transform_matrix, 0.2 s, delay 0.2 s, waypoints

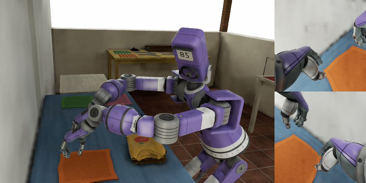R 652 -81 932, 2 0 -100, 100 9 2, 30, tips 15 24 124, 21 69 125, 4 70 126, -13 70 121. L 701 88 942, 3 0 -100, -99 15 -3, 30, tips 15 -24 124, 21 -69 125, 4 -69 125, -13 -70 122. Base. Camera 715 1058 1560, -27 -91 -32, -96 27 5
right matrix: -0.089 0.996 0.019 0.652 0.996 0.089 0.001 -0.081 -0.001 0.019 -1.000 0.932; gripper: 0.030; thumb: 0.015 0.024 0.124; index: 0.021 0.069 0.125; middle: 0.004 0.070 0.126; ring: -0.013 0.070 0.121
left matrix: -0.145 -0.989 0.026 0.701 -0.989 0.145 -0.001 0.088 -0.003 -0.026 -1.000 0.942; gripper: 0.030; thumb: 0.015 -0.024 0.124; index: 0.021 -0.069 0.125; middle: 0.004 -0.069 0.125; ring: -0.013 -0.070 0.122
base: 0.000 0.000 0.000

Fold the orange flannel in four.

right matrix: -0.034 0.999 0.037 0.702 0.999 0.034 0.003 -0.094 0.002 0.038 -0.999 0.897; gripper: 0.029; thumb: 0.015 0.025 0.124; index: 0.021 0.070 0.125
left matrix: -0.067 -0.997 0.035 0.725 -0.998 0.067 -0.003 0.097 0.000 -0.035 -0.999 0.895; gripper: 0.029; thumb: 0.015 -0.025 0.125
base: -0.001 0.000 0.000
